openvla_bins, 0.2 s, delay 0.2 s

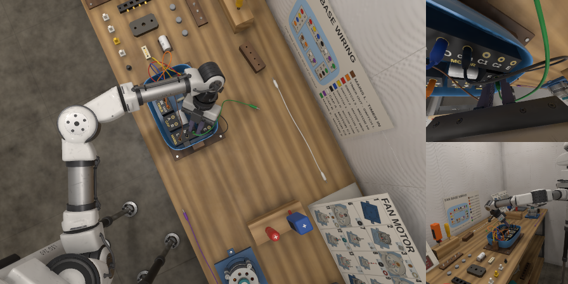R -59 -43 1011, -24 61 76, 91 42 -5, 16. Base. Camera 1943, 0 -9 -100

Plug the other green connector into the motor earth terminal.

134 119 108 144 137 138 37 128 128 128
